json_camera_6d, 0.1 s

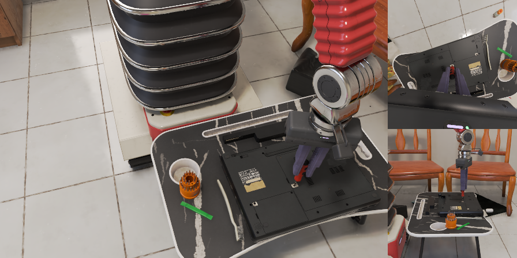R 244 90 742, 1 61 79, -99 -12 10, 16. Camera 1023, -1 -61 -79
{"arm": {"position": [0.244, 0.090, 0.742], "rotation": [-0.160, 0.781, -0.604, -0.987, -0.121, 0.105], "gripper": 0.016}}

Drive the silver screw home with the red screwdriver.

{"arm": {"position": [0.242, 0.091, 0.745], "rotation": [-0.574, 0.651, -0.496, -0.818, -0.447, 0.361], "gripper": 0.007}}
